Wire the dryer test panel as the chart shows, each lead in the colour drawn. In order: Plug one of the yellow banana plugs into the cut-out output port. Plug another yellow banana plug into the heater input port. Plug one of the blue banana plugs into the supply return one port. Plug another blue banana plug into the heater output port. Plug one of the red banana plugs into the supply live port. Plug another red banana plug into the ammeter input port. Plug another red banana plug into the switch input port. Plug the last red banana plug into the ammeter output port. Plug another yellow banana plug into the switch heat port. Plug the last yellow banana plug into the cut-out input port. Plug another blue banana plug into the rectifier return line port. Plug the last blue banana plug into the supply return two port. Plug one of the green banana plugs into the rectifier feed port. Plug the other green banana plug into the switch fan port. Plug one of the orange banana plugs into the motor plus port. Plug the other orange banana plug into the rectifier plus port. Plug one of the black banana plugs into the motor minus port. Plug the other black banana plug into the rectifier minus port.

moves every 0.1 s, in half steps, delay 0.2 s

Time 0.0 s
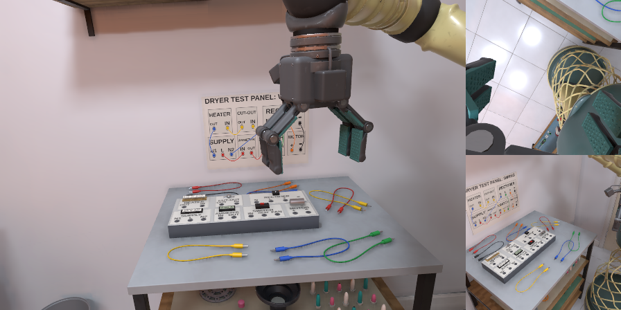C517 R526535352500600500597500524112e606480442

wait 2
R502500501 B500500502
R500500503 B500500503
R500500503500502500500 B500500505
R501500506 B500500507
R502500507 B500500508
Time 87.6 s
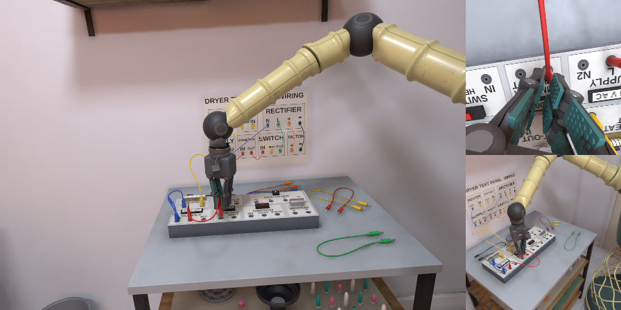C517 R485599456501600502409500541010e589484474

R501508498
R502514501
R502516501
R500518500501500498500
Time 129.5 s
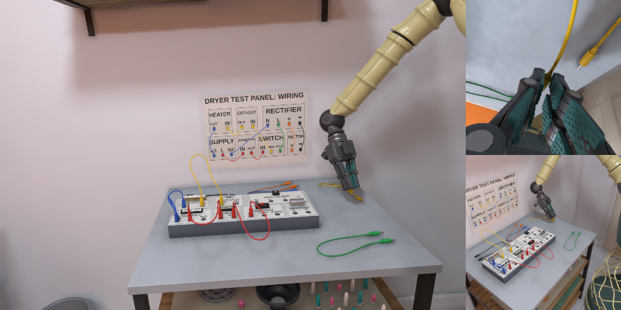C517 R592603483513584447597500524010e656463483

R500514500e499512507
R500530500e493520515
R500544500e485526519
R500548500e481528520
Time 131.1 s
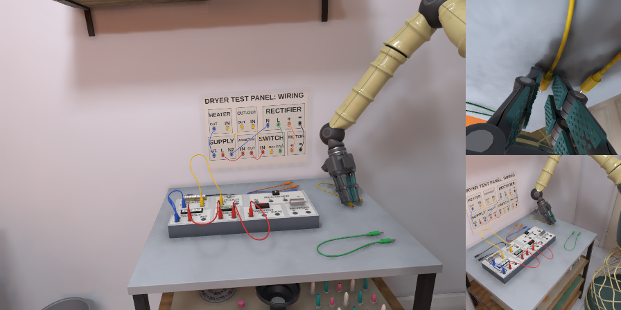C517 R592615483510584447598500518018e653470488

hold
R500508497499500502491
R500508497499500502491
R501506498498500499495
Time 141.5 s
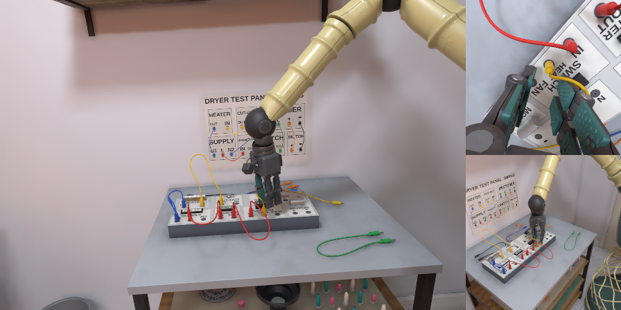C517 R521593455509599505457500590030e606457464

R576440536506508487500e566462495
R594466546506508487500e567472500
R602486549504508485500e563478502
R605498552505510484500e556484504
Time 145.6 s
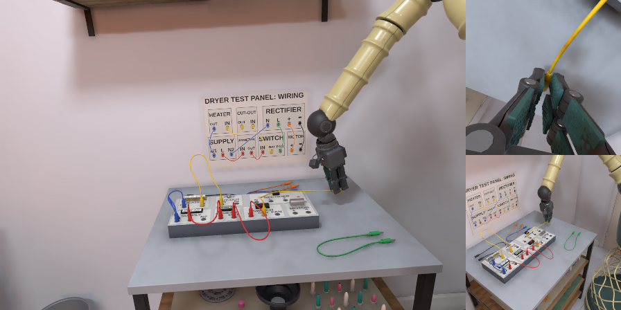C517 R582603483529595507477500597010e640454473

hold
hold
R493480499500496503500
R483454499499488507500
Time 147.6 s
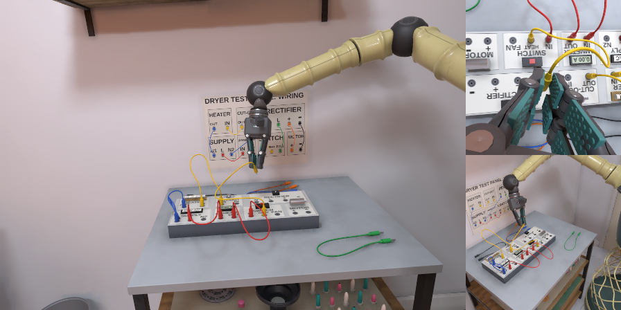C517 R508580480491589456403501523010e628494497

R451580491482478503500
R473572489490486502500
R489552486
R497536487
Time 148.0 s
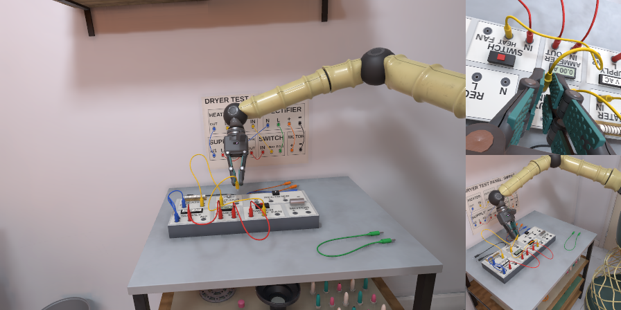C517 R496595479498582443400500504010e612512498

R499518494500500500500
R500508497
hold
hold
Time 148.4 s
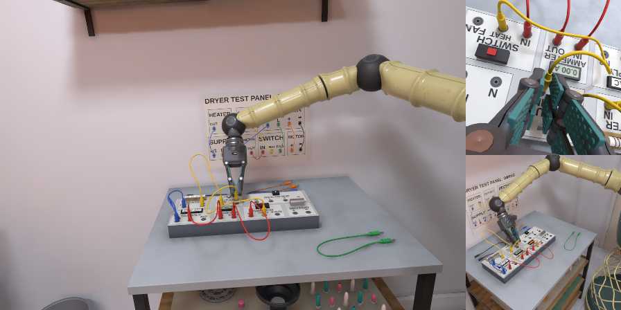C517 R496600478498582443400500503010e611515498

R500504497
R501508496
R502510494
R501506496
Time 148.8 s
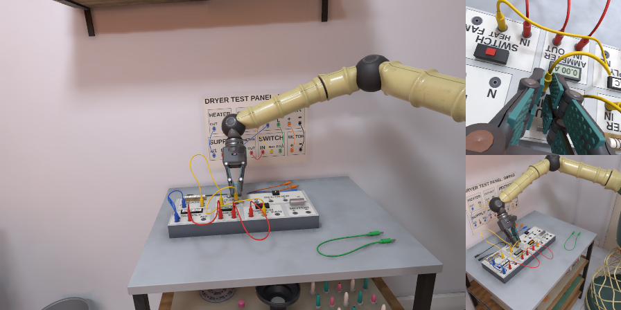C517 R496601477498582443400500503010e610515498

R501504496
hold
R500506497
hold
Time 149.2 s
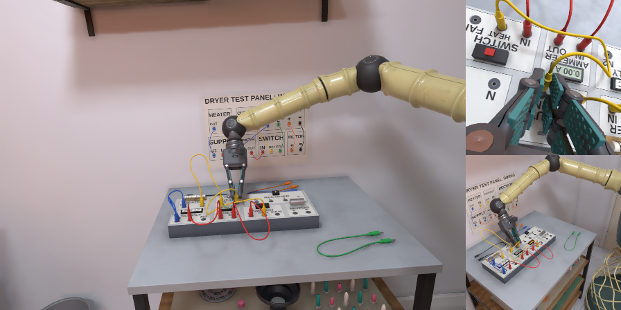C517 R496602476498582443400500503010e610515498

R500506500
R500504500
hold
hold
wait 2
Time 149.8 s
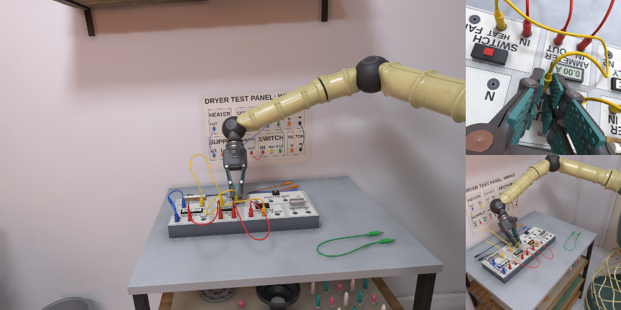C517 R496603476498582443400500503010e610516498

R500500503513500500500
R502498507527500499500
R501496508534500499500
R500494510534500499500
R500494513533500498500e491450480
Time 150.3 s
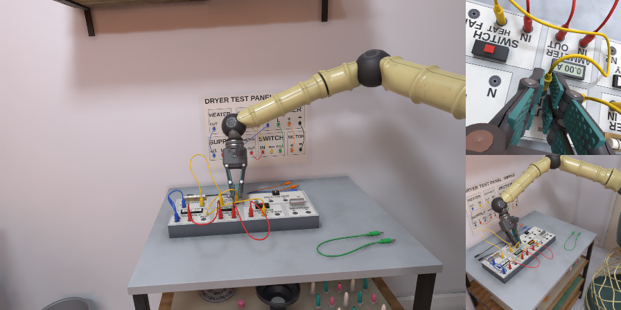C517 R496602477498590456400499503010e610508496

R500496510533500498500e488452477
R501496506533500498500e483444471
R499494504533500498500
R500494503533500498500
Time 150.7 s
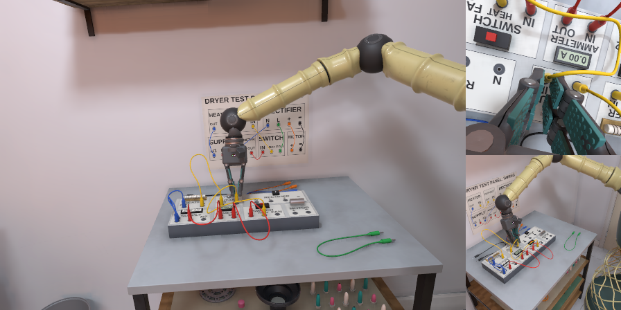C517 R496601479499598478400500504010e607497491

R502494501533500498500
R501494498533500498500
R501494496531500500500
R499500494520500498500
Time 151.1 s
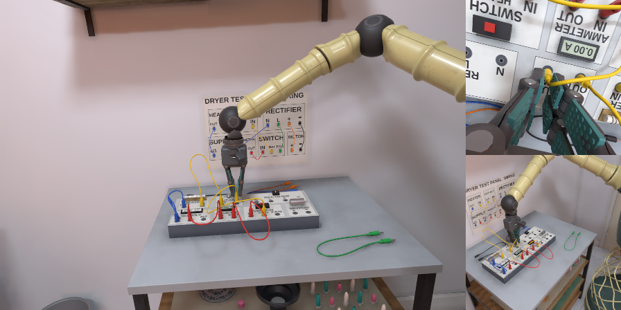C517 R496600479500600502400500504010e602484482

R500508497
R500514500
R500518500
R500520500
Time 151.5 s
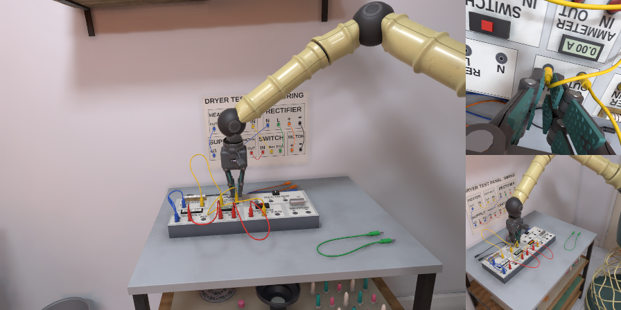C517 R496600479500599510400500504010e599480478

R501522498
hold
hold
hold
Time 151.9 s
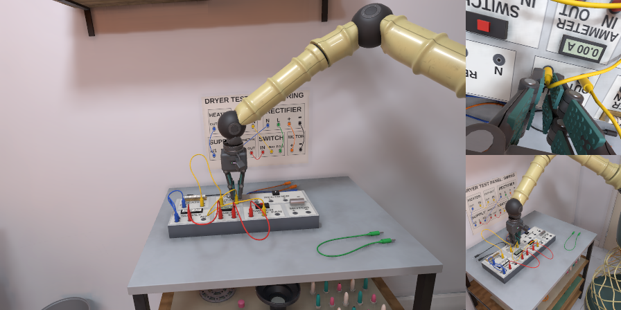C517 R496602479500599510400500504010e598481478

R501508498
R501504498500500500515
hold
hold
R500498500
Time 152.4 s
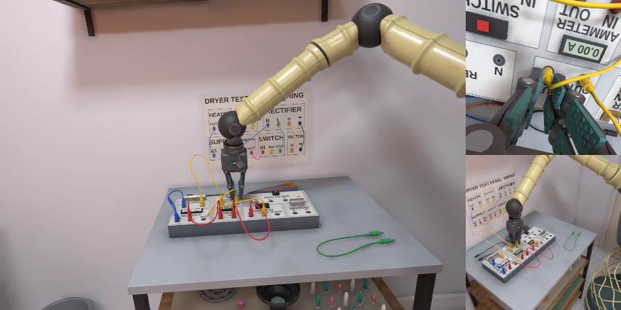C517 R496602479500599510400500504025e598481478

R500494500
R500478500
R502456501500502500505e517482498
R512426504504512498500e527460489
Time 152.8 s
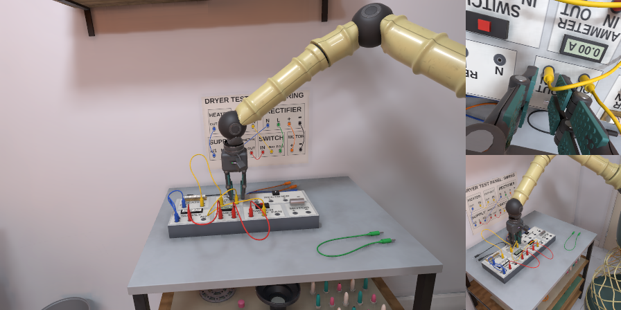C517 R496601479500599510400500504025e599480478

R527408511508526499508e533438475
R551420523513544497500e535428467
R574446532517556495500e533432462
R587472539518560491500e525442463
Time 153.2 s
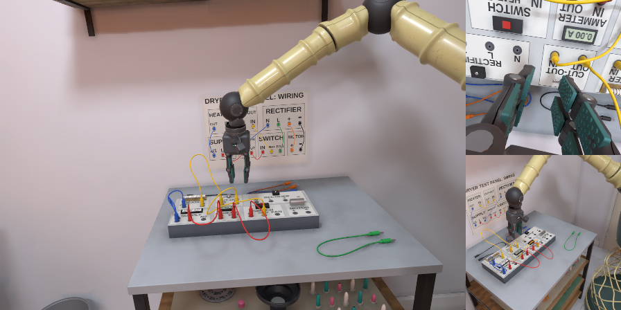C517 R502584482503599516403499523034e606468473

R590486542517562488500e516454467
R588494543516562487500e507466472
R588500543514562486500e502476476
R588506543514562483500e495486483
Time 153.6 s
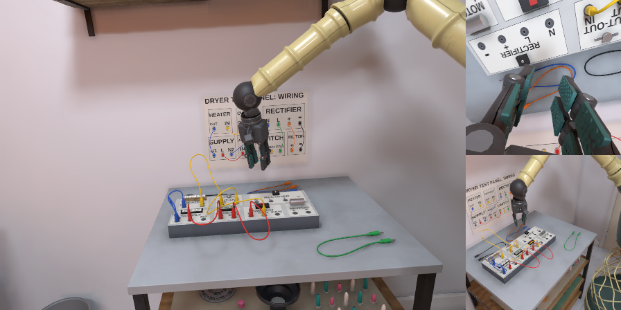C517 R521580490518596523423500563034e610458467

R585514541512562482500
R579534539511562480500
R573558534508560481500
R561582529505554481500e460554527
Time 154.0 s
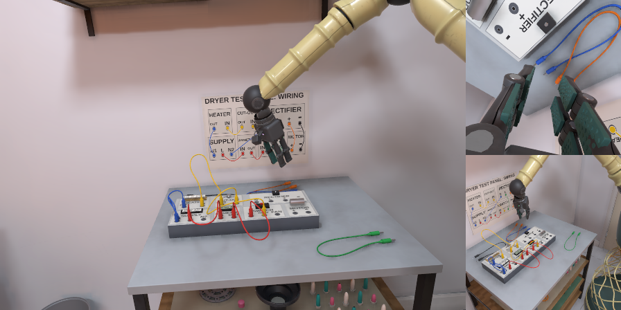C517 R540583499539590517459500591034e609457464

R545594524503546484500e459566534
R529578516502534488500e464556528
R514550509501520493500
R504522501503510497500
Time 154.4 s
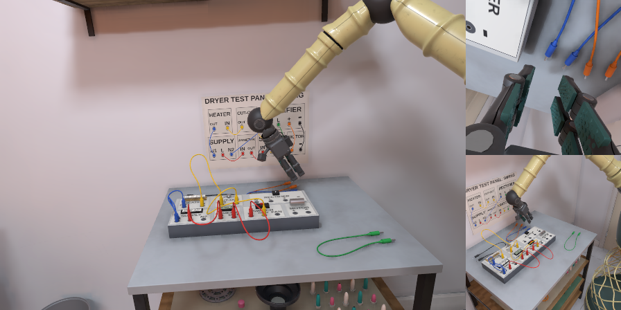C517 R550601505553585503493501600034e601469471

hold
R501500498500500500500
hold
R500502500500500500496
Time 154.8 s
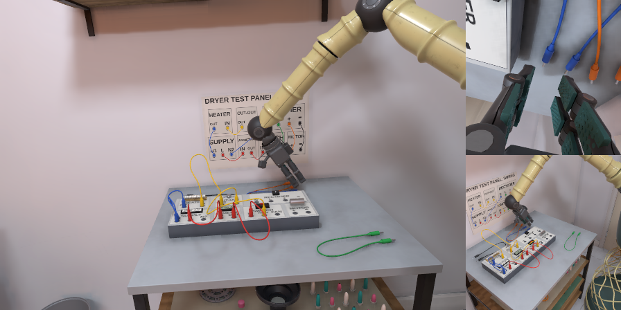C517 R551604505554584501498500600034e599471471

R497512497500502500500
R497526495500504500491
R497536495500504500500
R495538496500504500500
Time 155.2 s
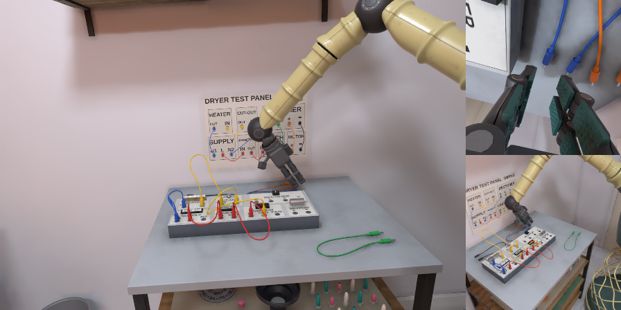C517 R551607504554584500499500600024e598473472

R497532497500504500500
R500524497
R498516499
R498514499
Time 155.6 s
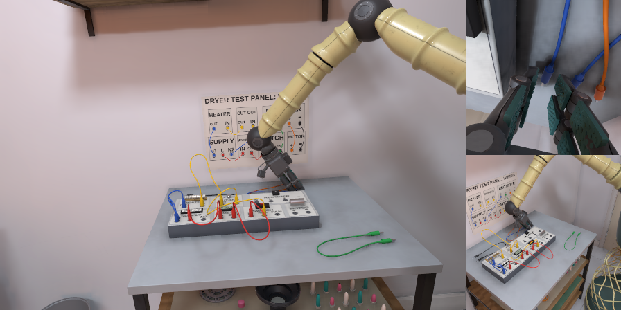C517 R550614504555584499502500600024e594477473

R500510500
hold
R500506500500500500490
R500506500500500500490
R500506500500500500490
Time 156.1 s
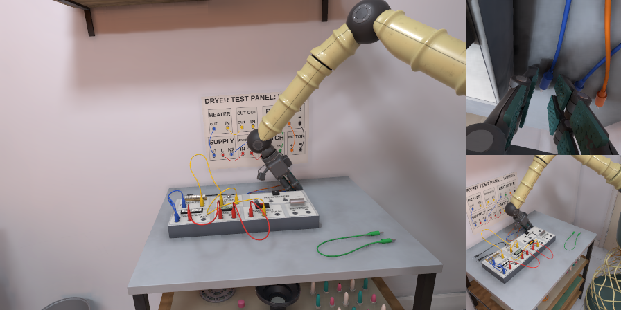C517 R550615504554584499502500600024e594478473

hold
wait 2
R501504498500500500484
hold
hold
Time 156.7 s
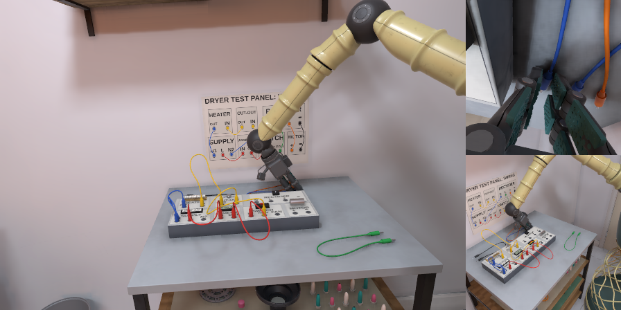C517 R550615504554584499502500600015e594478473

hold
R500496500e509500505
R501484498
R503466500
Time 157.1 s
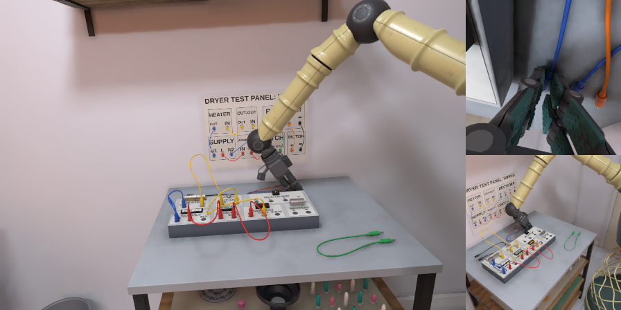C517 R550615504554584499501500600010e594478474

R501448498
R500446500
R499456502
R500474503
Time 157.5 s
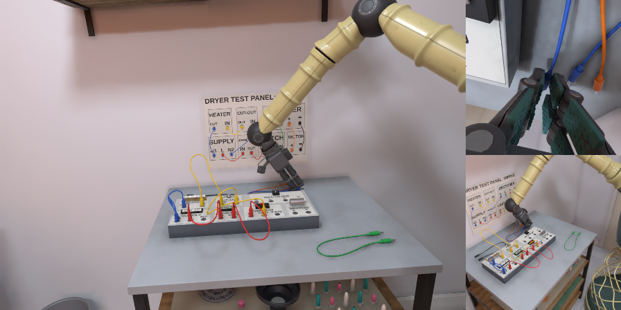C517 R550606504554584499502500600010e598472472

hold
R500498500
hold
hold
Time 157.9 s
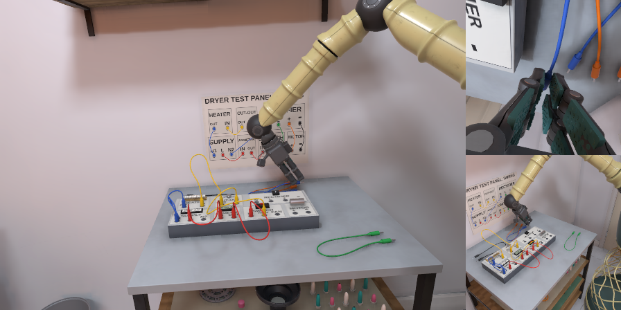C517 R550602504554584499502500600010e599471471

R488484496499502507500
R474464491500504516500
R453438485501506527500e549460496
R438420478501508537500
R428410478503508541500
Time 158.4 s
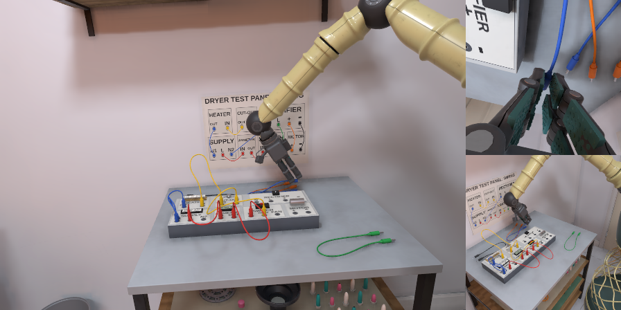C517 R546597503548588498504500600010e604466470

R425408478502510542500
R434404477502510542500
R446398477503510544500e583450487
R468392476506510543500e597448486
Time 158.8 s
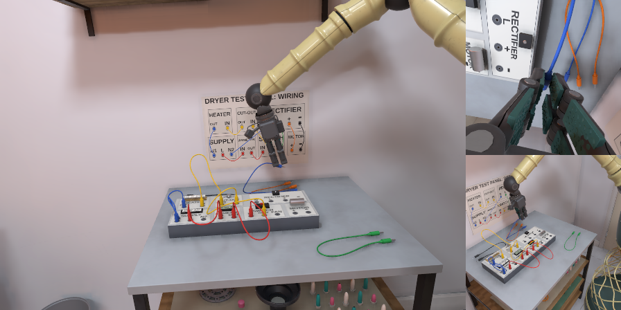C517 R531578498520598498510500599010e617455467

R489388478506510541500
R508390481505508538500
R522390482505508535500
R531394484506508533500e621464472
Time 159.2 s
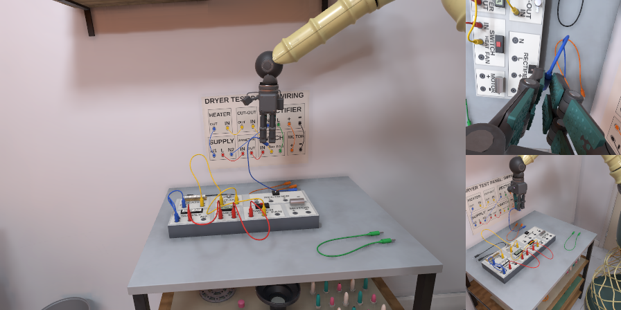C517 R525555494489599502517500598010e639443462

R533396485506508531500
R537398486506508531500
R540402486507506529500
R543422486505500522500
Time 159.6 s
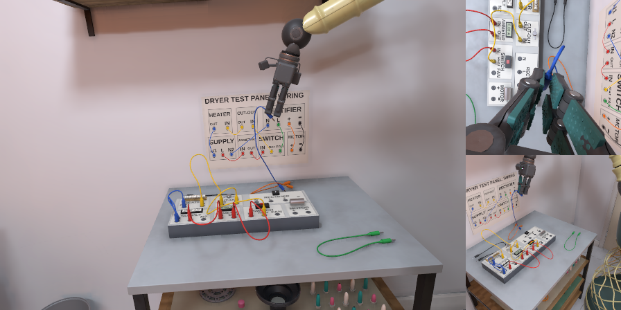C517 R532532490465593508523500597010e664436454

R541448487503494515500
R540462489501492514500e586524508
R544466487501492511500e598552538
R553470486501488508500e602582565
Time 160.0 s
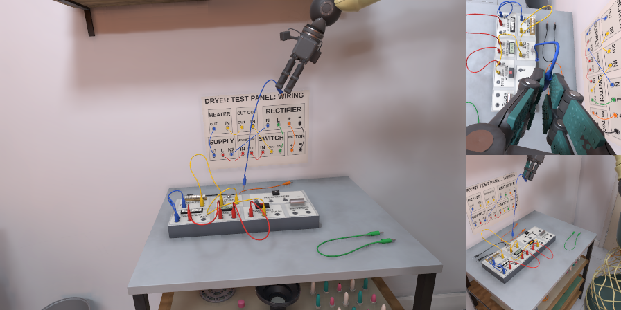C517 R541517487450586511522500597010e685437451

R556480489501482506500e598596572
R556486489501480506500e589602568
R561490485500478503500e582606561
R574496482500474500500e580616557
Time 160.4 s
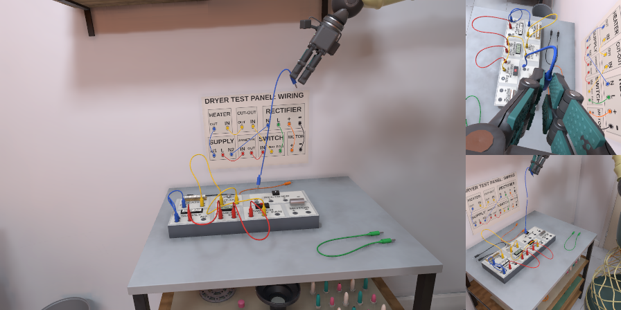C517 R553511485444582507512500599010e706456465

R584504483500468500500e579626552
R589514482498466499500e574632545
R594524476498464499500e571638537
R598532474500462497500e563644530
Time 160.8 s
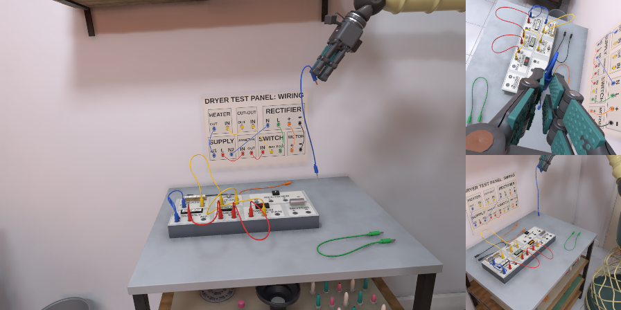C517 R569511481442581496492499600010e723483476

R604542471500462497500e556650523
R604550471500462497500e553654514
R598554471500464497500e538654510
R590558472498464496500e529638503
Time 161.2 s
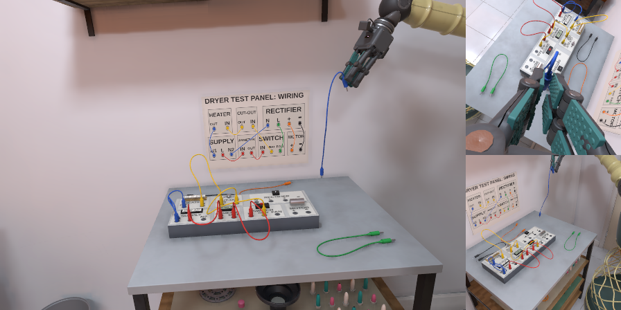C517 R591518475445581481466499594010e737517481

R567570475498458496500
R539582478500450497500
R482578490500450497500
R428570506500454497500
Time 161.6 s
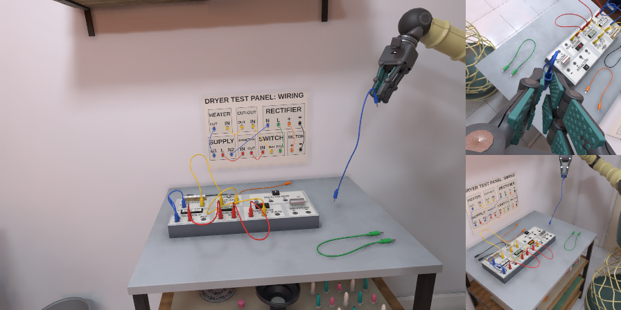C517 R608532470453581466440499580010e742540480

R397562512501460498500
R390556511502466501500
R390552511502468501500
R389550513502468501500
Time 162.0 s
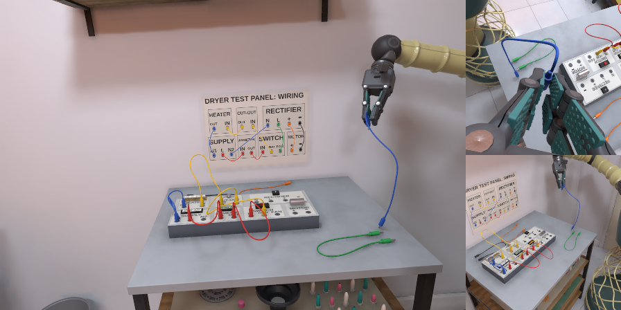C517 R593547472468582452417501556010e726516488

R386550516502468501500
R384550516502468501500
R378550514502466501500
R375552512502464501500
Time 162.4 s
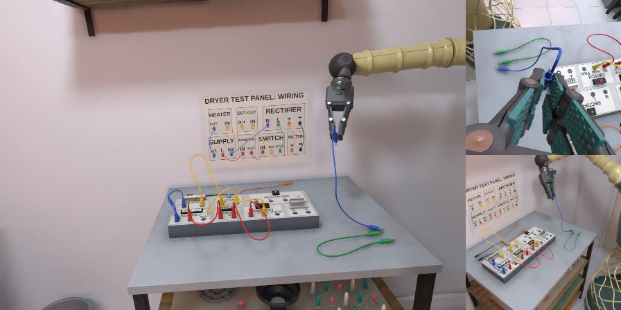C517 R570558475481582446406501534010e695498497

R372554509502464501500
R370556508500466503500
R371558506500466503500
R377560508502466501500
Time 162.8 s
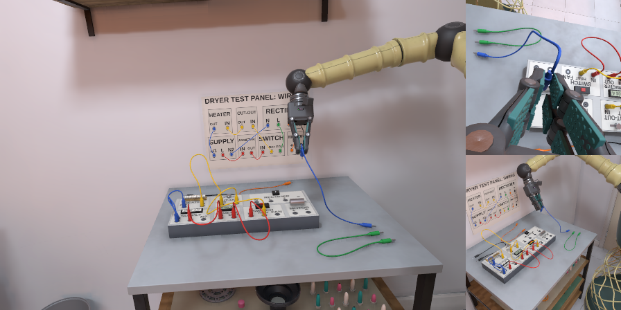C517 R543569478496582443400501507010e657495502

R390566509502468501500
R408578505502472501500
R435580501502478501500
R464574494502486501500
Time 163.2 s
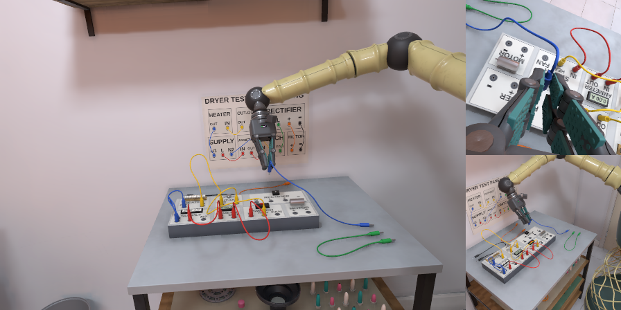C517 R518583480510582443402500482010e624504500

R485562490502492501500
R497544487
R502526488
R501512493
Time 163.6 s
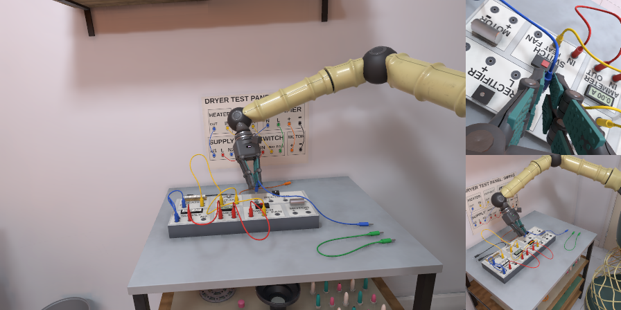C517 R511598479516582445404500473010e615510499

hold
hold
hold
R501502498
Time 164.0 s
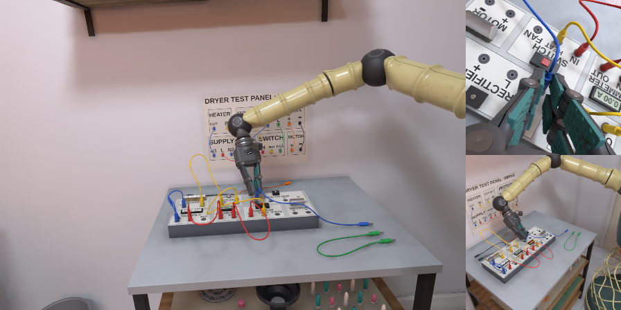C517 R511600478516582445404500473010e615511499

R501506498
R503506497
R501504496
R501504496
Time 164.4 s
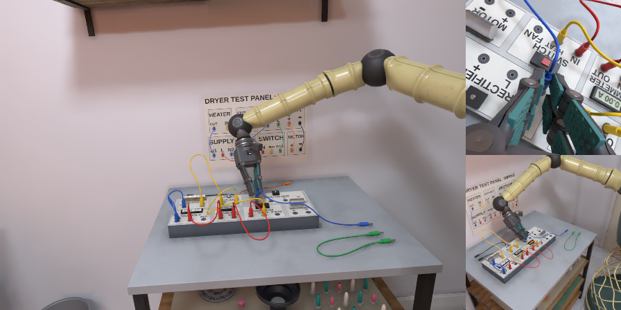C517 R512601478516582445404500473010e615511499

R500504497
R500506500
R500506500
R500504500
